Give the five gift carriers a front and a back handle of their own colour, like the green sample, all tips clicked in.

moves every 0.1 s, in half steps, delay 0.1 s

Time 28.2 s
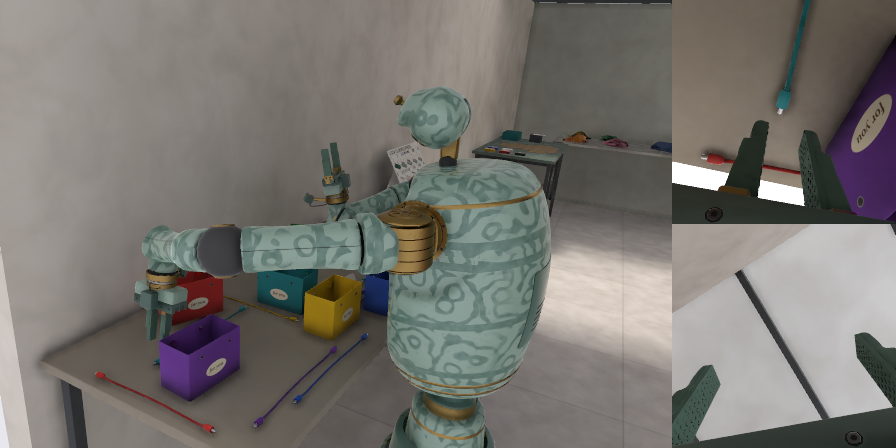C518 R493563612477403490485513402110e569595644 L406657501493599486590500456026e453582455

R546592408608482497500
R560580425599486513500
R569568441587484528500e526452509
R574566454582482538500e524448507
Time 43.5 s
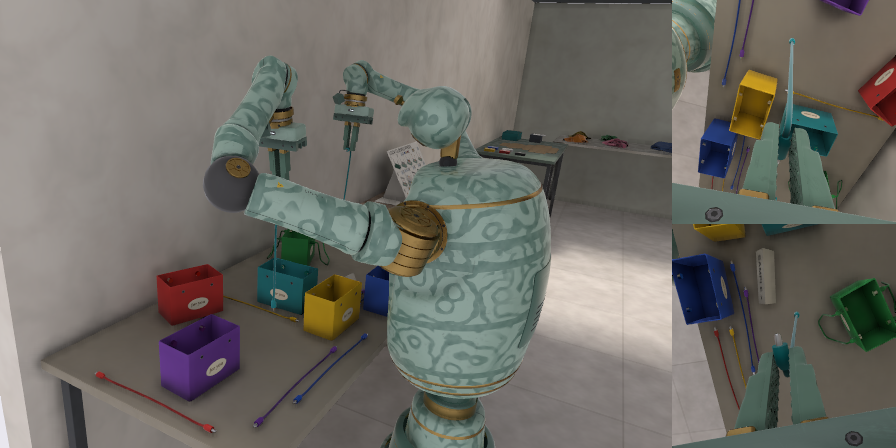C518 R508566636493599486409499542011e579539639 L470567521506599514409500542011e457552453

hold
hold
hold
hold
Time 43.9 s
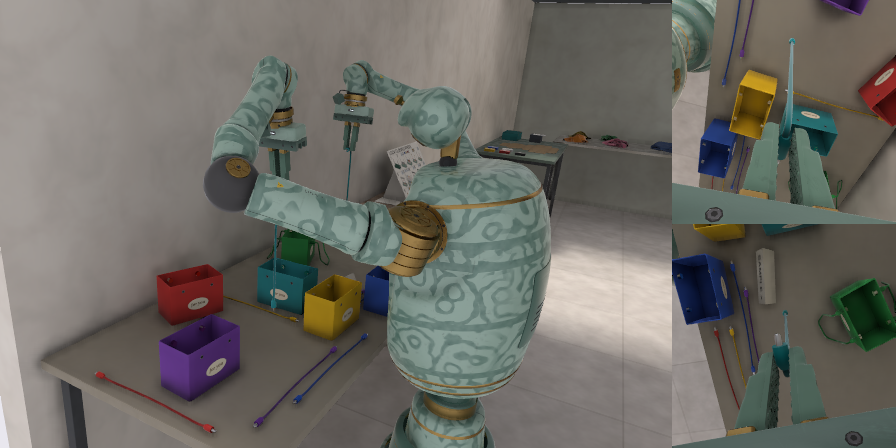C518 R508566636493599486409499542011e579539639 L470567521506599514409500542011e457552453

hold
hold
hold
hold
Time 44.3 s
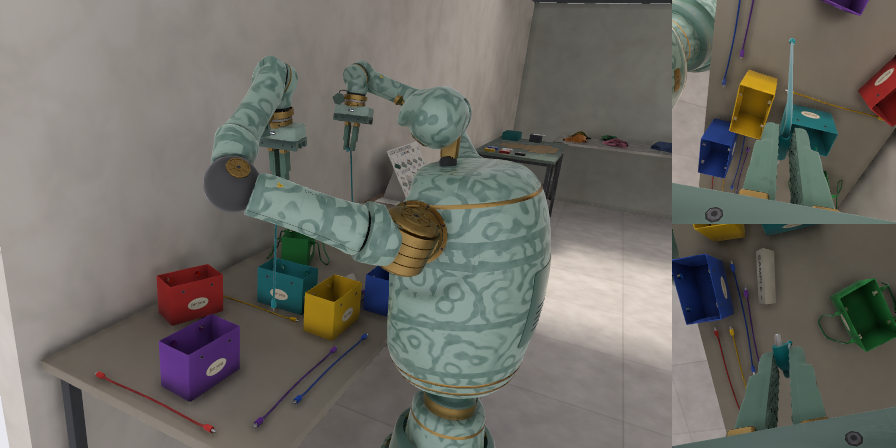C518 R508566636493599486409499542011e579539639 L470567521506599514409500542011e457552453

hold
hold
hold
hold
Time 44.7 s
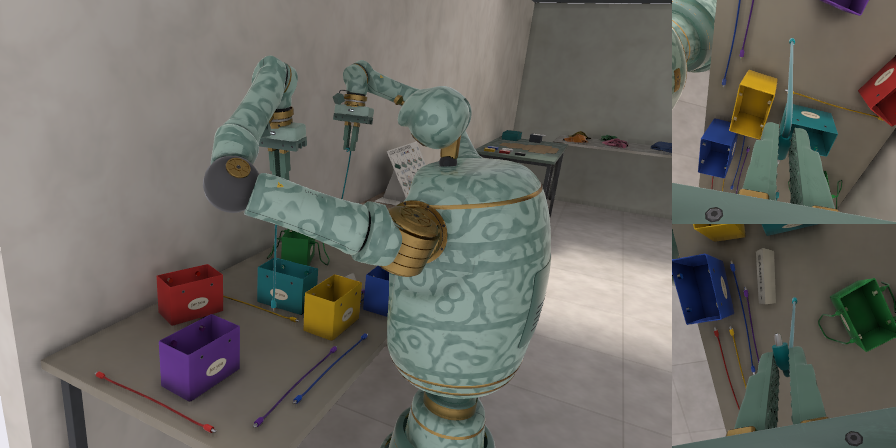C518 R508566636493599486409499542011e579539639 L470567521506599514409500542011e457552453

hold
hold
hold
hold
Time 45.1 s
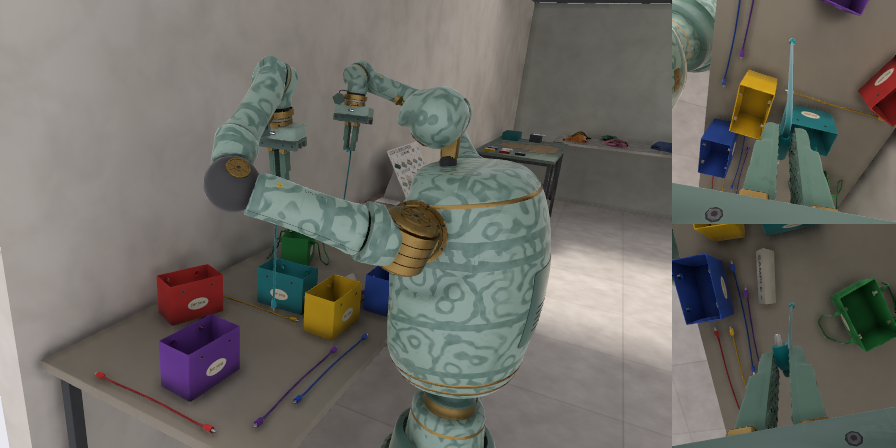C518 R508566636493599486409499542011e579539639 L470567521506599514409500542011e457552453

hold
hold
hold
hold
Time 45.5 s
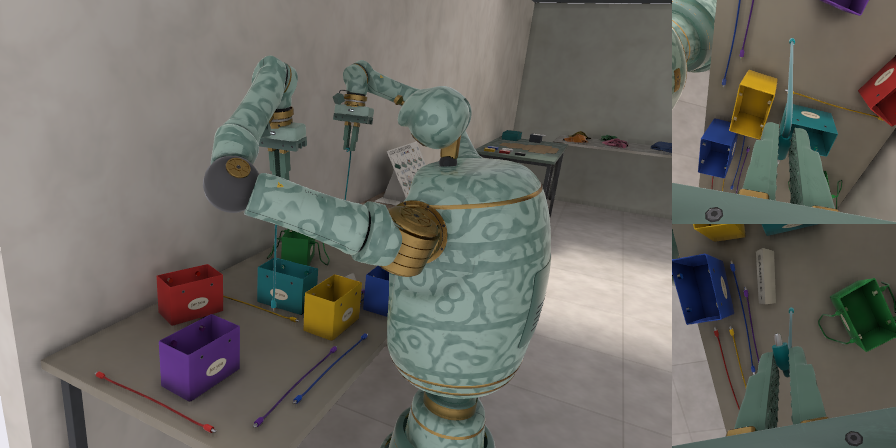C518 R508566636493599486409499542011e579539639 L470567521506599514409500542011e457552453

hold
hold
hold
hold
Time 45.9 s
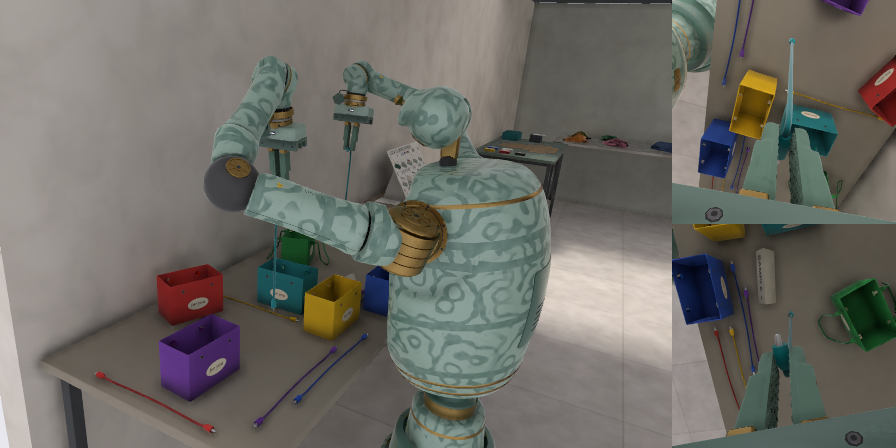C518 R508566636493599486409499542011e579539639 L470567521506599514409500542011e457552453

hold
hold
hold
hold
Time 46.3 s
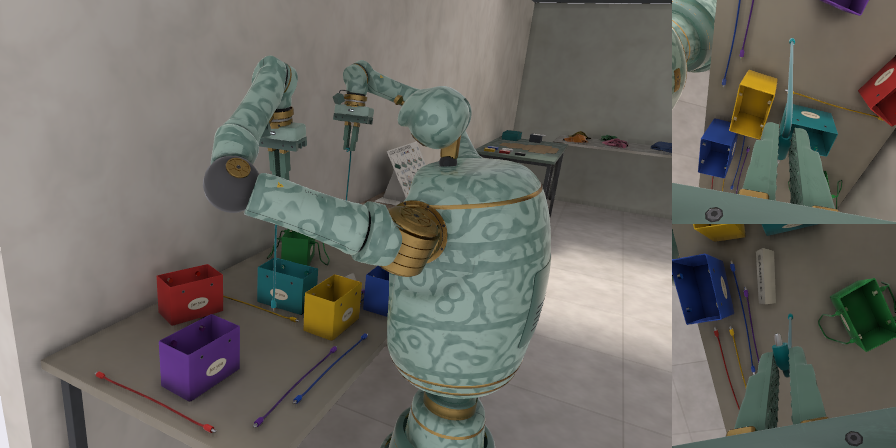C518 R508566636493599486409499542011e579539639 L470567521506599514409500542011e457552453

hold
hold
hold
hold
